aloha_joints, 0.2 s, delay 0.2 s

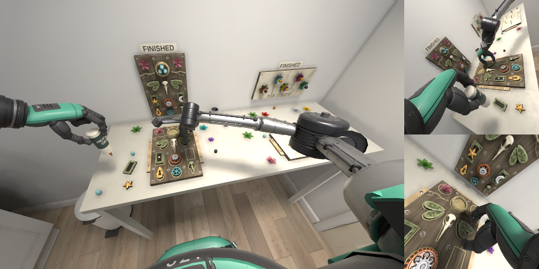R joints 71 30 -82 98 36 -76 72, 534 -36 53, -1 0 -100, 100 -1 -1, 51, tips 15 13 124, 24 80 126, 6 80 125, -10 40 66, -21 39 60. L joints 48 83 -39 119 105 -52 -23, 444 233 206, 11 -15 -98, -60 77 -19, 28, tips 16 -25 125, 24 -68 125, 6 -68 125, -10 -43 56, -22 -42 51. Torso joints 302. Base. Head -12 42. Camera 111 -17 499, 68 -15 -72, -21 -98 1
[0.838, 1.450, -0.689, 2.085, 1.834, -0.902, -0.403, 0.29, 0.016, -0.025, 0.125, 0.024, -0.068, 0.125, 0.006, -0.068, 0.125, -0.010, -0.043, 0.056, -0.022, -0.042, 0.051, 1.244, 0.527, -1.436, 1.719, 0.624, -1.326, 1.264, 0.53, 0.015, 0.013, 0.124, 0.024, 0.080, 0.126, 0.006, 0.080, 0.125, -0.010, 0.040, 0.066, -0.021, 0.039, 0.060, 0.302, 0.000, 0.000, 0.000, -0.210, 0.736]

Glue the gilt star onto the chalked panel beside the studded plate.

[0.841, 1.451, -0.687, 2.086, 1.835, -0.904, -0.401, 0.13, 0.016, -0.034, 0.123, 0.023, -0.065, 0.125, 0.006, -0.064, 0.124, -0.010, -0.043, 0.055, -0.021, -0.041, 0.052, 1.256, 0.508, -1.459, 1.704, 0.619, -1.334, 1.305, 0.54, 0.015, 0.014, 0.124, 0.024, 0.080, 0.126, 0.006, 0.080, 0.125, -0.010, 0.040, 0.066, -0.021, 0.039, 0.060, 0.301, 0.000, 0.000, 0.000, -0.210, 0.734]
